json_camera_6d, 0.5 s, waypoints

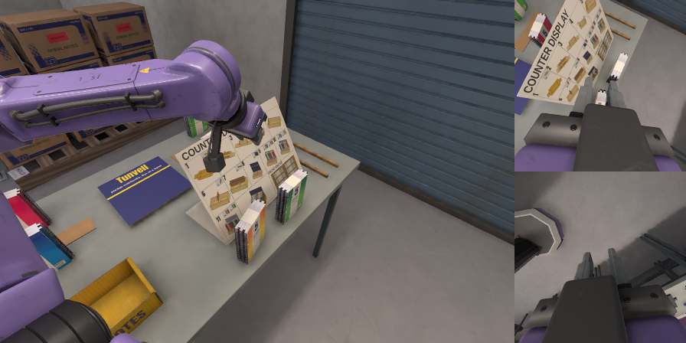R 566 97 333, 5 67 74, 93 -30 21, 27. L -15 -75 499, 25 17 95, 90 33 -29, 27. Base. Head 26 43. Camera 637, 0 -74 -67
{"right": {"position": [0.566, 0.097, 0.333], "rotation": [-0.361, -0.684, 0.634, 0.931, -0.299, 0.208], "gripper": 0.027}, "left": {"position": [-0.015, -0.075, 0.499], "rotation": [0.365, -0.928, 0.070, 0.898, 0.331, -0.290], "gripper": 0.027}, "base": [0.000, 0.000, 0.000], "head": [0.455, 0.743]}

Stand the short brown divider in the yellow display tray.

{"right": {"position": [0.568, 0.097, 0.338], "rotation": [-0.360, -0.681, 0.637, 0.932, -0.296, 0.211], "gripper": 0.027}, "left": {"position": [-0.013, -0.076, 0.503], "rotation": [0.366, -0.927, 0.075, 0.898, 0.331, -0.290], "gripper": 0.027}, "base": [0.109, 0.000, 0.000], "head": [0.455, 0.743]}
